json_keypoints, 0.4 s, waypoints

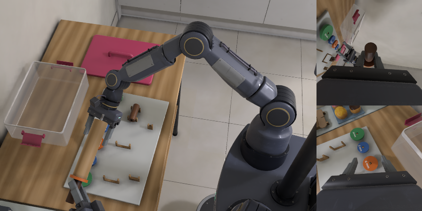R 633 -18 68, 19 65 -74, 96 -28 0, 72. L 583 218 185, 71 -70 7, 25 35 90, 25. Base. Camera 202 624 1303, 17 -55 -81, -95 -31 0
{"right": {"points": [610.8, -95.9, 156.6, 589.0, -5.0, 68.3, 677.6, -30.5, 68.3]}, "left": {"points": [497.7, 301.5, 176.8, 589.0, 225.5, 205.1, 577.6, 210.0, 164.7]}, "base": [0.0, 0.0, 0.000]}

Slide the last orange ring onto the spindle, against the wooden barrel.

{"right": {"points": [611.4, -96.7, 113.7, 590.2, -5.7, 25.5, 678.8, -31.2, 26.0]}, "left": {"points": [497.7, 301.4, 176.9, 585.8, 221.2, 194.7, 580.7, 214.2, 176.7]}, "base": [0.0, 0.1, 0.000]}
